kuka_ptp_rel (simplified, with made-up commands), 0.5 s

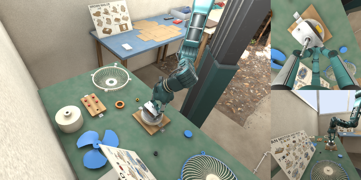R joints -76 10 97 -42 -110 -92, 227 313 903, 0 1 -100, -90 44 1, 0, tips 0 -7 152, 6 3 152, -5 3 152. Torso joints 786. Base. Camera 342 790 1479, 2 -72 -69, -100 -7 5

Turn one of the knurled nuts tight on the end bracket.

PTP_REL {A1 0.84, A2 -6.66, A3 10.79, A4 5.93, A5 18.73, A6 -29.42}
GRIP(12.4)
SET_thumb({thumb_x 0.0, thumb_y -28.0, thumb_z 8.1})
SET_index({index_x 31.2, index_y 18.1, index_z 14.2})
SET_middle({middle_x -31.1, middle_y 19.1, middle_z 14.1})
